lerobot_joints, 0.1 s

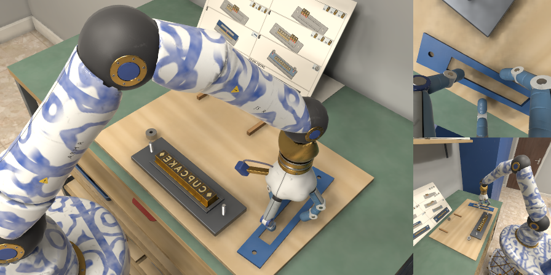R joints 18 33 0 100 -1 49 -31, 502 -145 36, -4 0 -100, 97 24 -4, 64, tips 0 -40 142, 35 20 142, -35 20 143. Torso joints 522. Base. Camera 104 -476 778, 39 58 -72, 82 -58 -2
{"j1.pos": 17.9, "j2.pos": 33.3, "j3.pos": 0.2, "j4.pos": 100.1, "j5.pos": -1.0, "j6.pos": 48.9, "j7.pos": -31.0, "grip.pos": 45, "thumb_x.pos": 0.0, "thumb_y.pos": -40.0, "thumb_z.pos": 142.2, "index_x.pos": 35.0, "index_y.pos": 20.2, "index_z.pos": 142.5, "middle_x.pos": -34.7, "middle_y.pos": 20.5, "middle_z.pos": 142.6, "t1.pos": 521.5, "forward.pos": 0.0, "left.pos": 0.0, "turn_left.pos": 0.0}

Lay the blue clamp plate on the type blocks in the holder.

{"j1.pos": 18.0, "j2.pos": 34.4, "j3.pos": 0.2, "j4.pos": 100.6, "j5.pos": -1.1, "j6.pos": 47.2, "j7.pos": -31.1, "grip.pos": 45, "thumb_x.pos": 0.0, "thumb_y.pos": -40.1, "thumb_z.pos": 142.1, "index_x.pos": 35.3, "index_y.pos": 20.4, "index_z.pos": 142.5, "middle_x.pos": -34.8, "middle_y.pos": 20.6, "middle_z.pos": 142.7, "t1.pos": 521.5, "forward.pos": 0.0, "left.pos": 0.0, "turn_left.pos": 0.0}
